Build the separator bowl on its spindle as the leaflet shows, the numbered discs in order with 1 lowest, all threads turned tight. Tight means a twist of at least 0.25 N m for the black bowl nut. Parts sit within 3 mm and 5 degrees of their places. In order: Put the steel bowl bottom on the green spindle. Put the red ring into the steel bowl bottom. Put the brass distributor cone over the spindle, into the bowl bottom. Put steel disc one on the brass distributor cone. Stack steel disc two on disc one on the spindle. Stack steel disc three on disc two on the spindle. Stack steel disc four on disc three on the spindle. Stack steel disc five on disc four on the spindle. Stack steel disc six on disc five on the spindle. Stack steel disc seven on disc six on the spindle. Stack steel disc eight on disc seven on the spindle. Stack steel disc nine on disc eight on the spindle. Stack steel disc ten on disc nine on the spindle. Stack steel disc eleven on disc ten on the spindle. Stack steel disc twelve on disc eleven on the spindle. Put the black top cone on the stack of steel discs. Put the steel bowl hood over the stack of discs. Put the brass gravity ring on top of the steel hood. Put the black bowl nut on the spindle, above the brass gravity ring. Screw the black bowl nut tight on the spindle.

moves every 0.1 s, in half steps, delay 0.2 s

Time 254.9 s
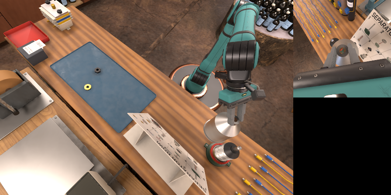C562 R589626290526577441409500459031

R596490448498498500500
R569490464
R538490480
hold
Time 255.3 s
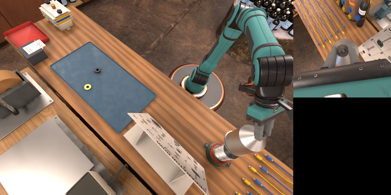C562 R608625278528577443410500456031

R506494499
hold
hold
hold
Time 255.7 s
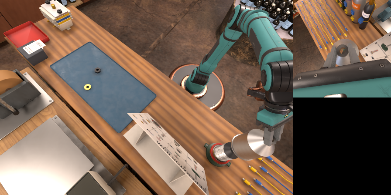C562 R613625276529577442410500455031

hold
R499492504
R497492506
R497492508
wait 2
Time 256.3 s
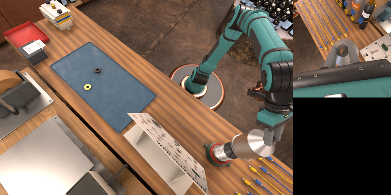C562 R613625276529577443410500455031

hold
R501518504498500500500
R501546504
R501582504496500497500
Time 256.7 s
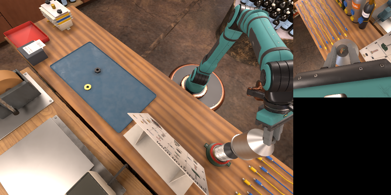C562 R613625276529577442410500455031

R501606504496500497500
R501624506
R501628506498500498500
R501610506
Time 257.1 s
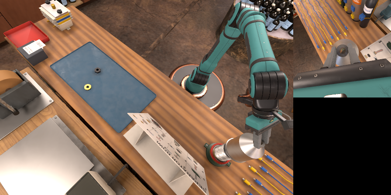C562 R613641275529575440411500455031

R501584506
R501554506500500500500
R499534506
R499520506
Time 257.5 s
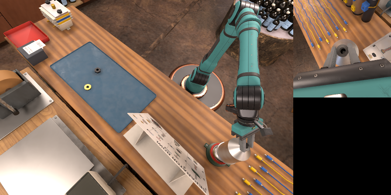C562 R613660276530574440410500455031

R498516508
R498516508
R499514506
R499508504
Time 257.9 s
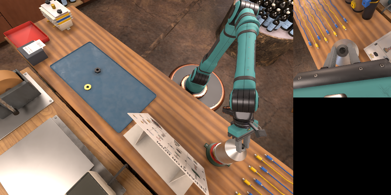C562 R613665276530574440410500455031

hold
hold
hold
R501502504502500500500
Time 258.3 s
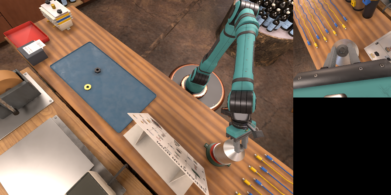C562 R613668276530574440411500455031

R502514502504500503500
R502520502504500503500
R502516500504500503500
R502506502502500500500
hold
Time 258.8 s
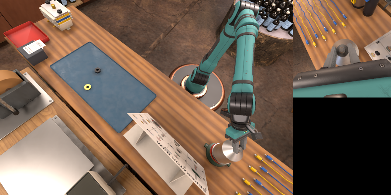C562 R613671276529576442410500455031

hold
R502498502500500500525
hold
hold
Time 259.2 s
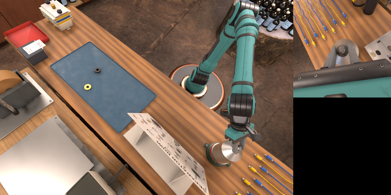C562 R613672276529577443410500455032

hold
R499498506
R489494526
R474490550
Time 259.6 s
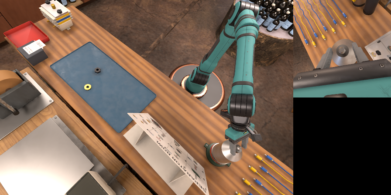C562 R613672276529577443410500455056

R451490578
R429494597
R408502599
R395510592500500500500
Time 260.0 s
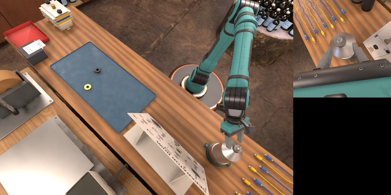C562 R608671284529577442410500455056

R387516583
R383520580500500500496
R381520579
R381520579
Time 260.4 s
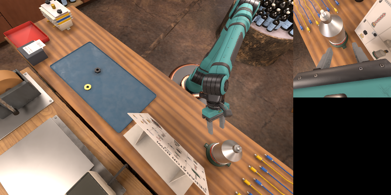C562 R590673299529576442411500455056

R381520579
R381520578
R381520578
R381522578
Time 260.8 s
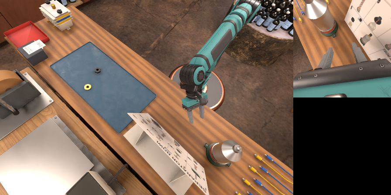C562 R570677312529576442411500455052

R379522576
R379522576
R379520576
R381522577
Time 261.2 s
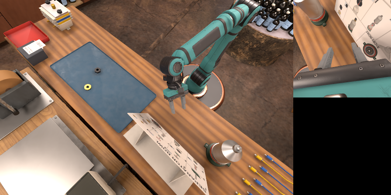C562 R550681325529576442411500455052

R378522574
R376522569
R374522563
R371522556
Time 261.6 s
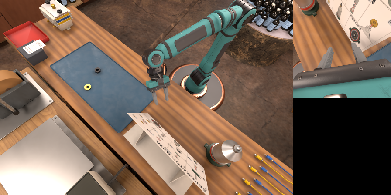C562 R529684338529576442411500455052

R368520550
R365522545
R366522541
R366522539
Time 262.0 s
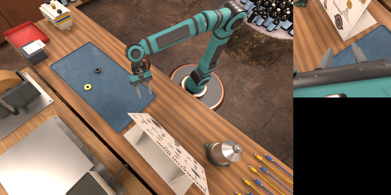C562 R507688347529576442411500455052

R366520539
R366520537
R366520537
R366520537
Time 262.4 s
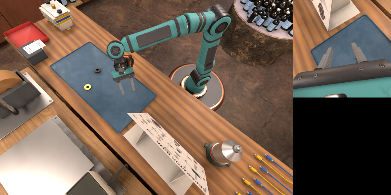C562 R484692354529576442411500455052

R366520537
R366520539
R366520537
R368520537
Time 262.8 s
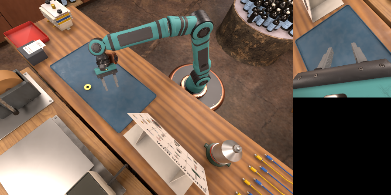C562 R460696361529576442411500455052

R368522537
R371526536
R390538529
R414552524
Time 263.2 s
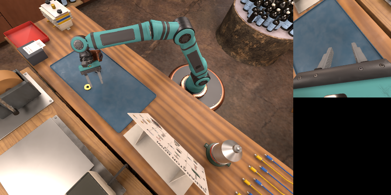C562 R437699367529576442411500455052

R448556514
R474552507
R491534502
hold
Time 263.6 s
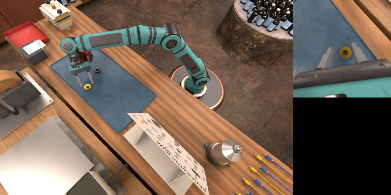C562 R422708371529576442411500455052

hold
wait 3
R505496497
hold
R505496497
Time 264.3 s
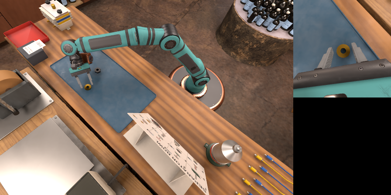C562 R422712371529576442411500455052

hold
hold
R502506498
R502514498
R502520498
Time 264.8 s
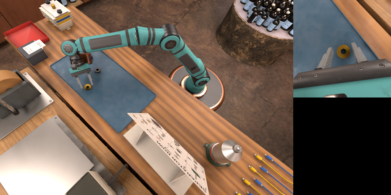C562 R422712371529576442411500455052

R502520498
R504512501
hold
hold
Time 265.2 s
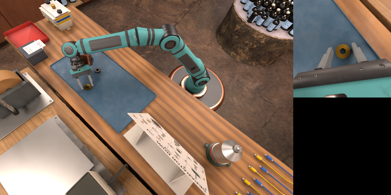C562 R422715371529576442411500455052

R502496498500500500460
R502498498500500500460
R502498498500500500460
hold
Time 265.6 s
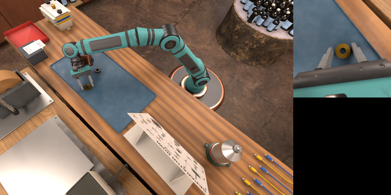C562 R422716371529576442411500455052

hold
R502496500500500500462
R502492500
R504470501
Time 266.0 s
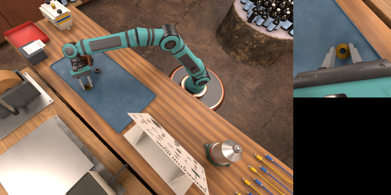C562 R422716371529576442411500455038

R510444502
R533420510
R561412520
R594426531
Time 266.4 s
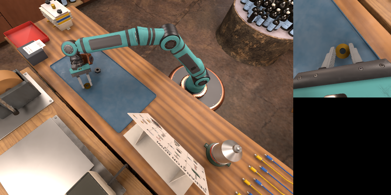C562 R423711371529576442411500455038

R617446539
R631466541
R635472540500500500500
R638474524
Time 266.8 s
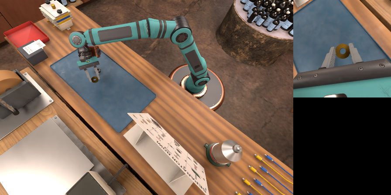C562 R438700376529576442410500456038

R639470505
R636470480500498500500
R632468459
R625466440
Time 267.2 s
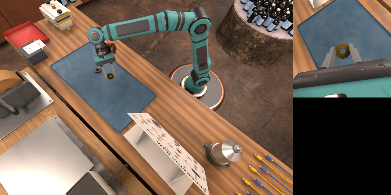C562 R461695380529576441410500456038

R620466427498500498500
R617466420
R615466418
R614466416498500500500
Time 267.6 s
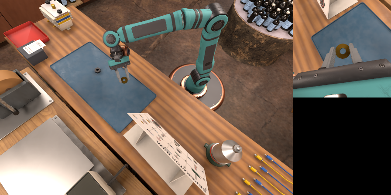C562 R482690370529575441410500455038

R614466416
R614466416
R614466418498500500500
R614466418
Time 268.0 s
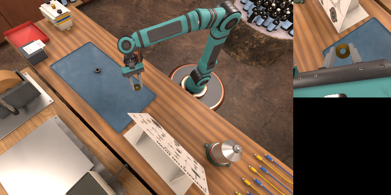C562 R501685355529575441410500456038

R613466418
R613466418496498497500
R613466418
R614468418
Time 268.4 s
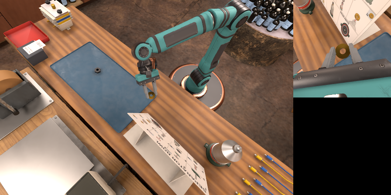C562 R521680341529575440410500456038

R615466417498500500500
R615466417
R613466419
R612466419498500500500
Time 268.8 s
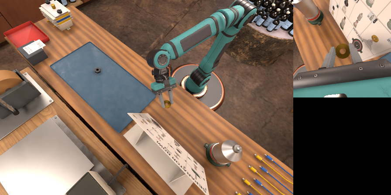C562 R540675327530574440411500455038

R614466419496500499500
R614466419
R612466418
R612466418
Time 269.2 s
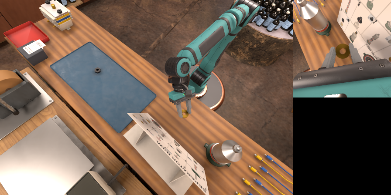C562 R559670313530573439410500456038

R614466418498500498500
R614464416
R614466418496498497500
R616468419
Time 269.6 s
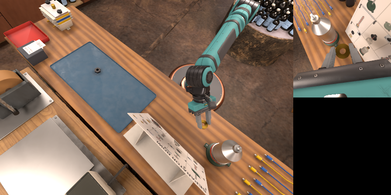C562 R578665299530573439410500456038

R616472421
R617478426498500500500
R614488434
R592498452
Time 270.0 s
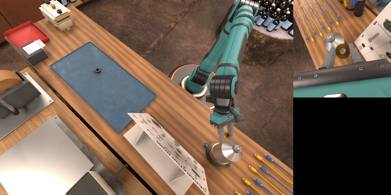C562 R598660285531572438411500455038

R564508468
R531510486
R513506495
hold
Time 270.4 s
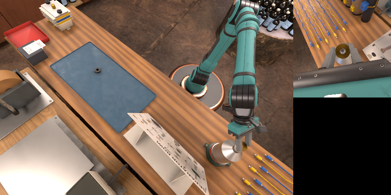C562 R613660276531572438410500455038

hold
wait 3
R499496506
hold
hold
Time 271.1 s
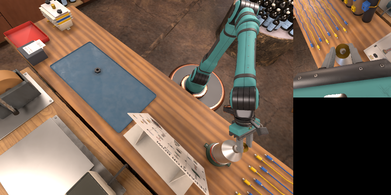C562 R613661276531572438411500455038

hold
hold
R500506502
R500516500
R500522502
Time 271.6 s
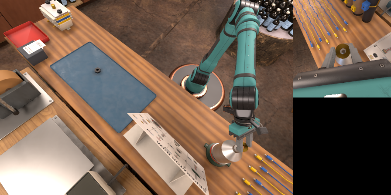C562 R613661276531572438411500455038

R499522504
R501520506
R501520504
R502516502507500504500
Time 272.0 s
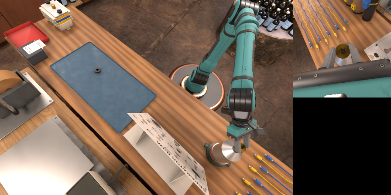C562 R613665276531572438411500455038

R502512500513500507500
R502506500513500507500
hold
hold
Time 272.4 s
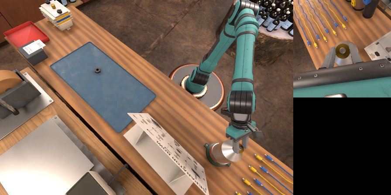C562 R613668276529575441411500455038

hold
R502498502500500500514
hold
hold
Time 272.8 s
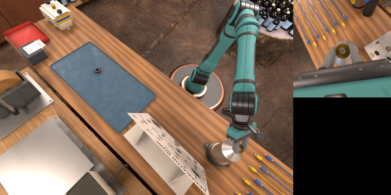C562 R613669276529576442410500455039

hold
R499496508
R489494526
R474492550
R451490578502498500500
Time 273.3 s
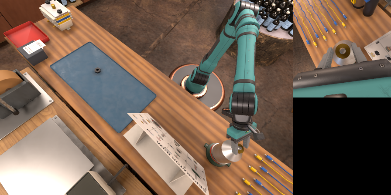C562 R613669276529577442410500455052

R429494596504494503500
R409502601506492503500
R396514593509488506500
R388520587511486506500
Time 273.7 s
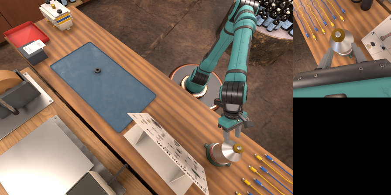C562 R604668289529577444411500454052

R383524584512486509500
R381526583512486509500
R382524583512484509500
R381524582513484507500
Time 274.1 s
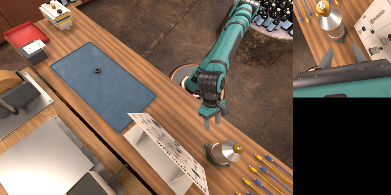C562 R585671303531581451415500447052

R381524583512484508500
R381524583512486510500
R381526584513486511500
R380524582513484511500
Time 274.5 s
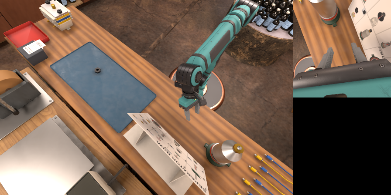C562 R565676317532585459421500439052

R380524582511484510500
R380524583511484510500
R380524582511486510500
R379526583511486511500
